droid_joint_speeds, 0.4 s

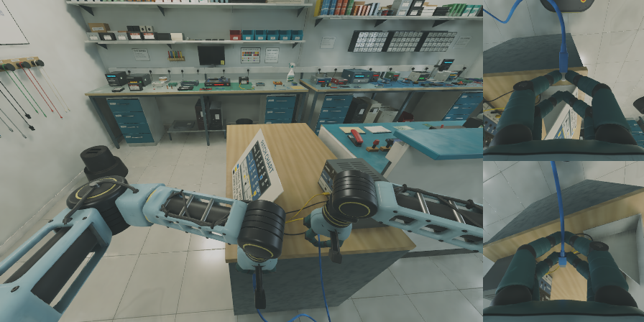R joints 86 65 -86 134 79 -90 -6, 387 -207 1021, 17 -4 -99, 26 97 0, 0, tips 19 -5 129, 19 3 130, -19 10 130, -19 -13 131. L joints 82 13 -87 120 74 -98 15, 322 -27 1011, 17 0 -99, 0 100 0, 1, tips 18 8 131, 19 -9 130, -19 -6 130, -19 4 130. Torso joints 753. Base. Camera 140 2 1468, 80 2 -60, 2 -100 0

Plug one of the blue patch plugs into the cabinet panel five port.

[0.00, 0.00, 0.00, 0.00, 0.00, 0.00, 0.01, 1.00, 0.000, 0.000, 0.000, 0.000, 0.000, 0.000, 0.000, 0.000, 0.000, 0.000, 0.000, 0.000, 0.00, 0.01, 0.00, 0.01, 0.00, 0.00, 0.00, 1.00, 0.000, 0.000, 0.000, 0.000, 0.000, 0.000, 0.000, 0.000, 0.000, 0.000, 0.000, 0.000, 0.000, 0.010, -0.028, 0.022]
